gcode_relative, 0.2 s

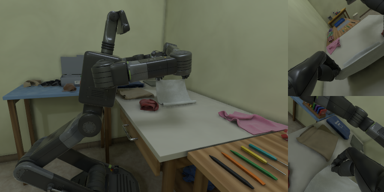R 394 186 964, 3 1 -100, -27 96 0, 0, tips 16 40 126, 22 54 126, 6 52 127, -11 43 120, -27 49 109. L 606 246 965, 5 -20 -98, -26 94 -21, 0, tips 14 -46 123, 22 -50 125, 4 -46 124, -13 -47 122, -28 -49 110. Base. Camera 105 -900 1139, 17 95 -26, 99 -17 4

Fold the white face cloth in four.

T1 G91 G1 X-0.3 Y9.4 Z0.2
T2 G91 G1 X-0.2 Y8.6 Z0.6
